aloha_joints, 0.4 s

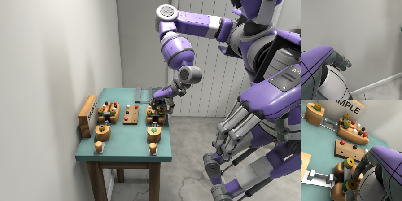R joints 132 12 -123 129 -123 90 -33, 398 -33 56, -1 0 -100, 91 -41 0, 13, tips 17 27 107, 18 67 107, 6 43 71, -10 41 63. L joints 132 120 -56 129 101 -93 21, 269 441 333, 0 0 -100, -98 -18 0, 96, tips 15 12 123, 21 -106 124, 4 -106 125, -13 -107 122. Torso joints 374. Base. Camera 438 709 573, 1 -85 -52, -100 -1 0
[2.302, 2.086, -0.979, 2.250, 1.760, -1.620, 0.369, 1.00, 0.015, 0.012, 0.123, 0.021, -0.106, 0.124, 0.004, -0.106, 0.125, -0.013, -0.107, 0.122, 2.309, 0.209, -2.148, 2.257, -2.139, 1.565, -0.569, 0.14, 0.017, 0.027, 0.107, 0.018, 0.067, 0.107, 0.006, 0.043, 0.071, -0.010, 0.041, 0.063, 0.374, 0.000, 0.000, 0.000]

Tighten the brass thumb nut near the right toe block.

[2.283, 2.088, -0.963, 2.249, 1.765, -1.614, 0.370, 1.00, 0.015, 0.012, 0.123, 0.021, -0.106, 0.124, 0.004, -0.106, 0.125, -0.013, -0.107, 0.122, 2.369, 0.527, -2.277, 2.375, -2.589, 1.029, -1.342, 0.14, 0.017, 0.026, 0.106, 0.018, 0.067, 0.107, 0.006, 0.043, 0.074, -0.010, 0.040, 0.066, 0.372, 0.000, 0.000, 0.000]
